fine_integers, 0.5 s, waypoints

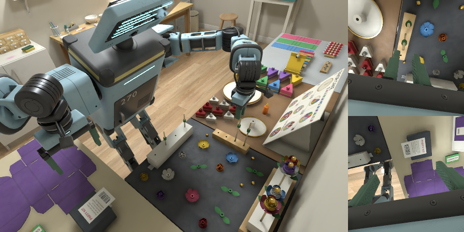R 321 -381 364, 0 0 -100, 0 -100 0, 110. L 535 182 213, 0 1 -100, 1 -100 -1, 24. Base. Camera 772 -450 819, -51 52 -68, 76 65 -7
32122,-38124,36405,-31408,-2,-37,11000,53521,18200,21298,-31350,-84,74,2393,0,0,0

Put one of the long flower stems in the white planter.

32111,-38132,36404,-31409,-1,-33,11000,54047,18758,21093,-31323,-101,21,2393,-11,17,1
